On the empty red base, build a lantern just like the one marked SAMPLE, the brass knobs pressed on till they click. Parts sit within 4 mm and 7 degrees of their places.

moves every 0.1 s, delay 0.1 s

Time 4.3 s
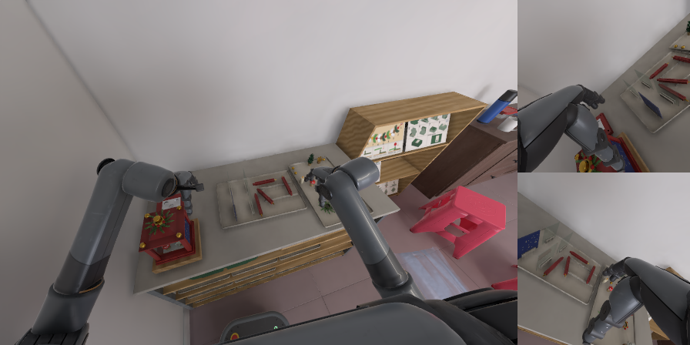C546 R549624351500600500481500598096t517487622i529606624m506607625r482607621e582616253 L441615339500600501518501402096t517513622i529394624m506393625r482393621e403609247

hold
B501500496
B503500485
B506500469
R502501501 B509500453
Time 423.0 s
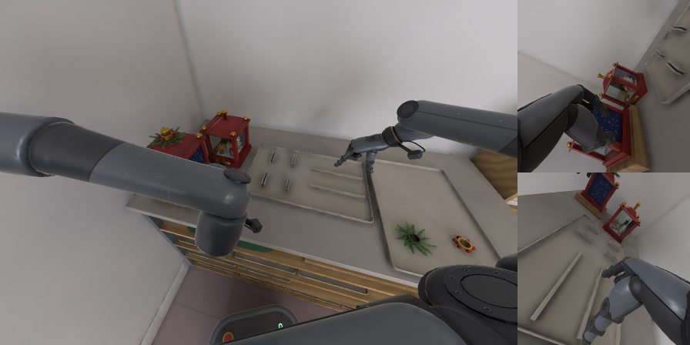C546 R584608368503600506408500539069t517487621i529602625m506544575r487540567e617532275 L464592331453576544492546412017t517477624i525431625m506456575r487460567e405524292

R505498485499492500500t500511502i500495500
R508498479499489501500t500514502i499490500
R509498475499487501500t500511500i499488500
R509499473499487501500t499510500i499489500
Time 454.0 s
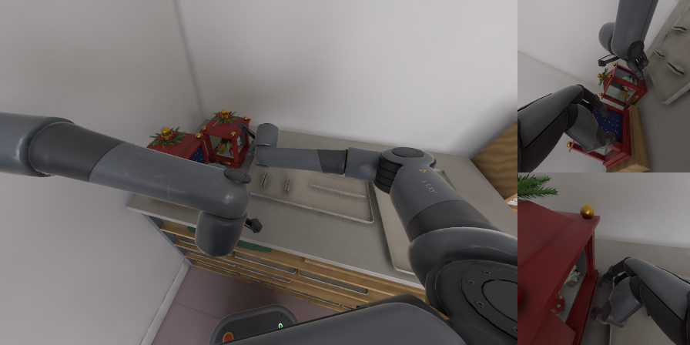C546 R488620401451586514545511589024t517518623i526574625m506543575r487540566e575565319 L464592331453576544492546412017t517477624i525431625m506456575r487460567e405524292

R493504502e494501502
R492501502
R490500503
R486501504500499500500
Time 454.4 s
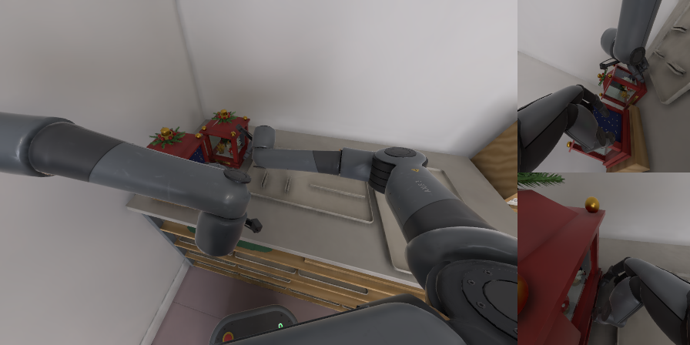C546 R485622402451586514545511589024t516518623i526574624m506543575r487540566e572566320 L464592331453576544492546412017t517477624i525431625m506456575r487460567e405524293

R482501505i500501501
R478501506500498501500t503501500
R474502506500497501500i500502501 L497501501
R472502505t505501501
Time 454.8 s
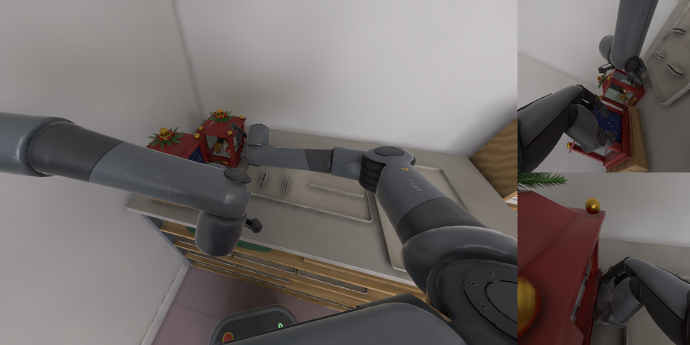C546 R481622404451586514545511589023t514518623i526573625m506543575r487540566e566566321 L464592332453576544492546412017t517477624i525431625m506456575r487460567e405524293

R471502505500497501500 L497501501
R473502505500497501500t506499501
R474502504500497501500t507499501
R474502504t507498500
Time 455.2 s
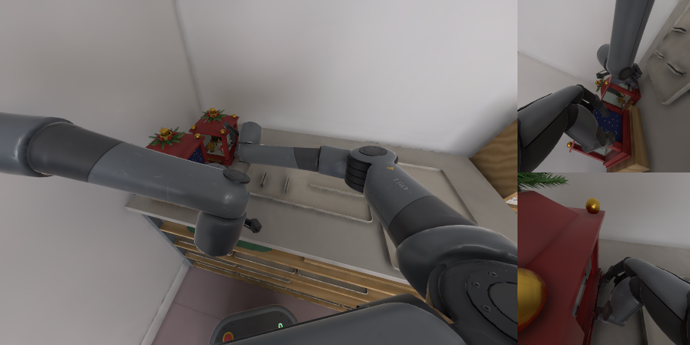C546 R473622407451586513543511590022t514520623i526575625m506543575r487540566e559567323 L464592331453576544492546412017t517477624i525431625m506456575r487460567e404524293

R474502505t508498500e477498502
R474502505499498501500t508497500
R475502504499497501500t509498501
R475502504t509498501 L499501501
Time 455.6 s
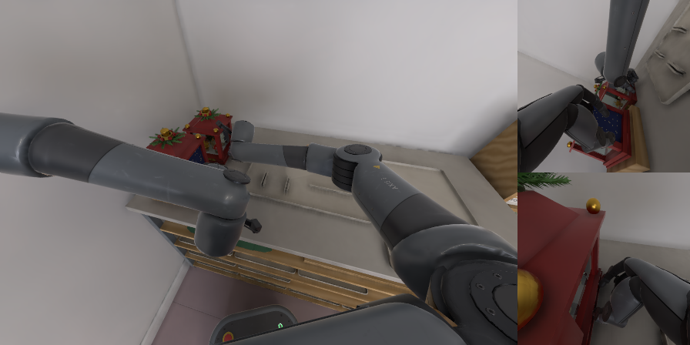C546 R466622409451586512541511591023t515519623i526574625m506543575r487540566e551567324 L464592331453576544492546412017t517477624i525431625m506456575r487460567e405524293

R475503505500498501500t509498501
R476502505
R479502504499499501500
R485502502499499501500
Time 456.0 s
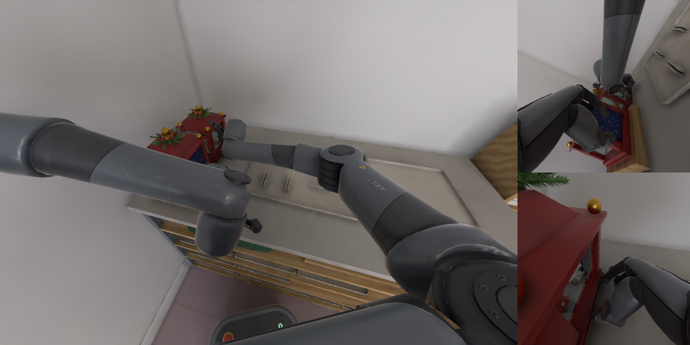C546 R459622411451586511539510591024t518518624i526573625m506543575r487540566e543567323 L464592331453576544492546412017t517477624i525431625m506456575r487460567e405524293

R490502501t505500500
hold
R492502499t504500500i500503501
hold
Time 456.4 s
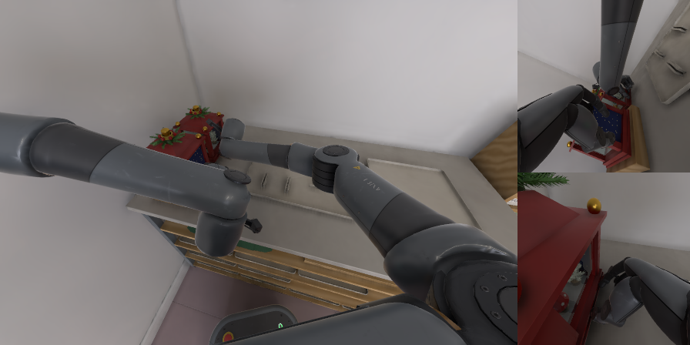C546 R458622412450586511539510592024t519518624i526573625m506543575r487540566e539567323 L464592331453576544492546412017t517477624i525431625m506456575r487460567e405524293

R496502499t503500500 L500500501
Ri500502500
R498503500t501499500
hold
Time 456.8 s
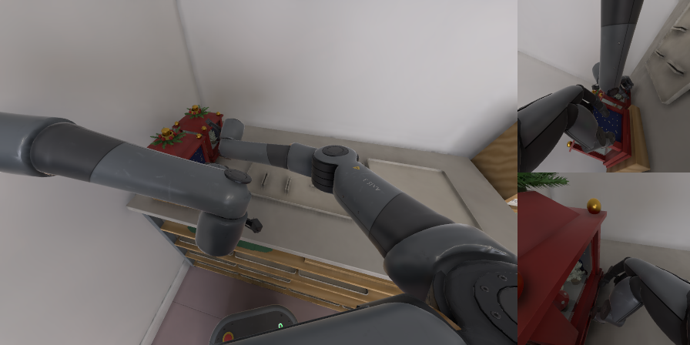C546 R457622412450586511538511592024t520518624i526575625m506543575r487540566e539567323 L464592332453576544492546412017t517477624i525431625m506456575r487460567e406524293

Rt500499500i500501500
Rt499500500
R501502500
Rt497500500
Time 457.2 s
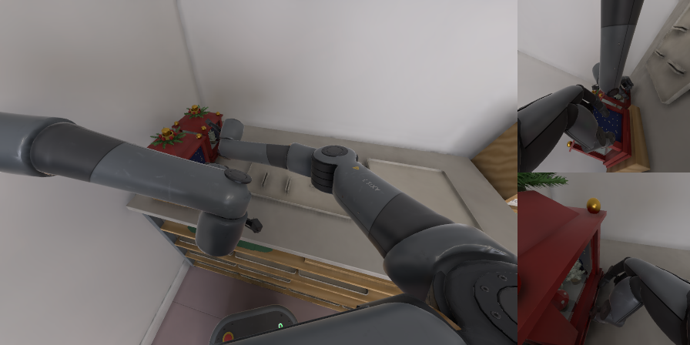C546 R457622412450586511538511592025t520518624i526575625m506543575r487540566e539567323 L464592332453576544492546412017t517477624i525431625m506456575r487460567e406524293

hold
R506499499
R514495496
R519488495t500501500i500499500
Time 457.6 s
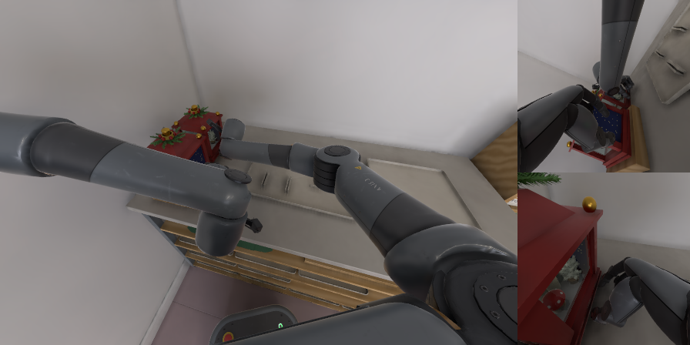C546 R459622411450586511538511592025t517518624i526575625m506543575r487540566e541567323 L464592331453577544492546412017t517477624i525431625m506456575r487460567e406524292

R520483495t500499500i500500499e528490503
R519473495t500494500i501505500e528484503
R519463496t500488500i501511500e526482503 L499500499
R520455496500498499500t500487500i501513500e526478502
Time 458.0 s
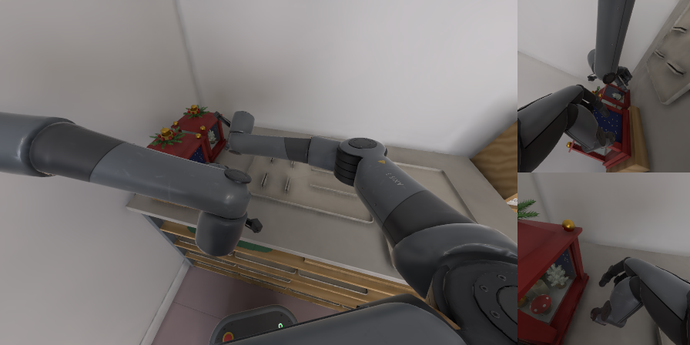C546 R467612409450586511538511592029t517515624i526578625m506543575r487540566e552563324 L464592331453576544492546412017t517477624i525431625m506456575r487460567e406524292

R519450496501496498500e524475501
R518448497502494496500t500495500e520474500
R516447497502493495500e516475499
R514447497502492494500e513473498
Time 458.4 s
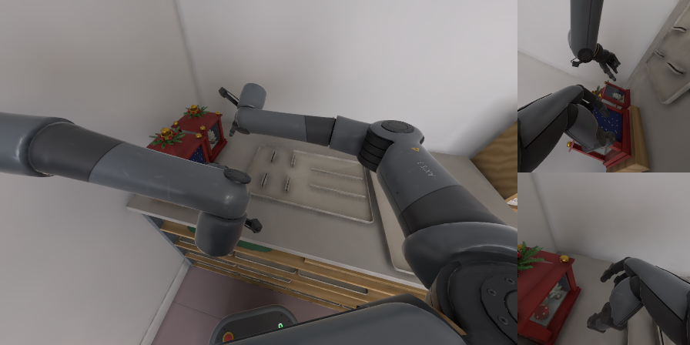C546 R475591407453588510533507594046t517504624i527588625m506543575r487540566e563553324 L464592331453576544492546412017t517477624i525431625m506456575r487460567e405524292

R513449497503491494500e512473497
R510455497503492494500 L500500500
R508466498502493495500
R505479499
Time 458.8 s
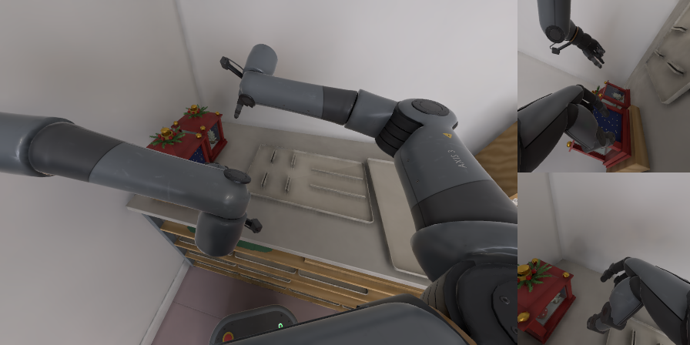C546 R481570406459591508522501598046t517503624i527589625m506543575r487540566e568542323 L464592331453576544492546412017t517477624i525431625m506456575r487460567e405524292

hold
R500499500500500500500
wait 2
R501500500
R503500501 L501500500 B500500501
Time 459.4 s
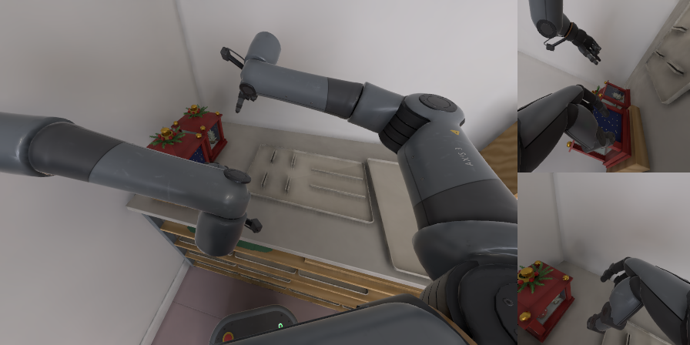C546 R482566406460591508520500598046t517503624i527589625m506543575r487540566e569540323 L464592331453576544492546412017t517477624i525431625m506456575r487460567e405524292

R504500501 L502500501 B500500503
R504500500 L503500501500501500500 B500500506
R504500500500501500500 L503500500 B500500509
R505500500 L503500500500501500500 B500500512
